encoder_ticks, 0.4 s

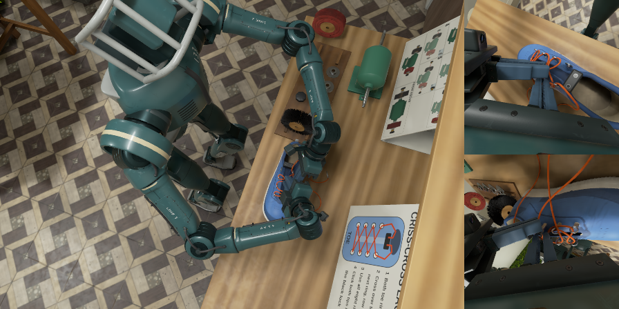R joints 47 31 -42 78 -79 102 35, 439 -116 119, -44 64 -63, -11 -74 -67, 8. L joints 77 10 -89 72 -73 64 -110, 464 -100 108, -21 -53 -83, -32 83 -45, 3. Torso joints 407. Base. Camera 471 -415 1252, -19 28 -94, 94 32 -10
2585,2397,1567,2939,1154,3205,2445,8,2921,2163,1036,2865,1212,2774,791,3,407,0,0,2048

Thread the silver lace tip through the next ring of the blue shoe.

2584,2396,1566,2939,1155,3205,2446,0,2921,2163,1036,2865,1212,2774,791,18,407,0,0,2048
